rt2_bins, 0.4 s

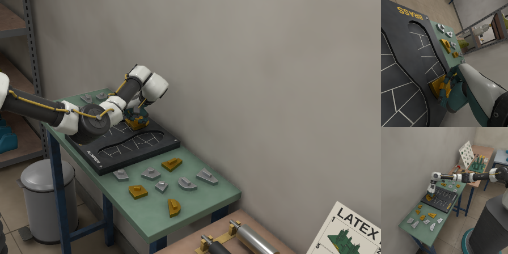R 495 -533 47, 28 -14 -95, 45 89 0, 7, tips 19 31 107, 20 60 109, 6 45 63, -10 43 56, -22 42 50. Base. Camera -869 -707 829, 87 -2 -50, 2 -100 7

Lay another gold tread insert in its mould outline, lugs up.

0 131 129 123 128 130 128 255 128 128 128 128 128 128 128 128 128 128 128 128 128 128 128 128 128 128
